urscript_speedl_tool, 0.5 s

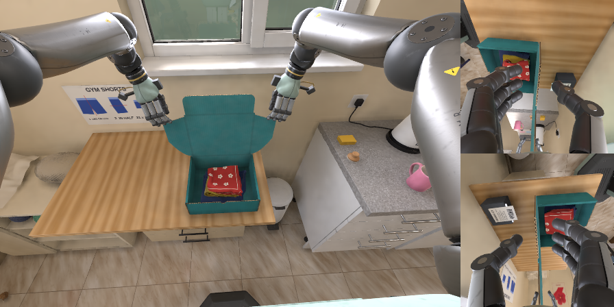R 164 430 589, -26 97 -1, 6 1 -100, 45, tips 0 -32 145, 23 31 147, 0 31 147, -23 31 147. L -243 432 566, 27 96 2, -6 0 100, 45, tips 0 32 145, 23 -31 147, 0 -31 147, -23 -31 147. Base. Camera 769, 0 75 66, 100 0 0

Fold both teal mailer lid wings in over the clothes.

speedl(in_tool([0.000, -0.003, 0.037, -0.01, 0.00, 0.00]), a=5) # right
rq_move(175) # right
set_thumb([0.000, 0.007, -0.001]) # right
set_index([0.000, -0.004, 0.000]) # right
set_middle([0.000, -0.002, 0.000]) # right
set_ring([0.000, -0.004, 0.000]) # right
speedl(in_tool([0.004, 0.005, 0.036, 0.00, 0.00, 0.00]), a=5) # left
rq_move(174) # left
set_thumb([0.000, -0.004, 0.000]) # left
set_index([0.000, 0.002, 0.000]) # left
set_middle([0.000, 0.003, 0.000]) # left
set_ring([0.000, 0.003, 0.000]) # left
set_base([0.000, 0.000, 0.000])
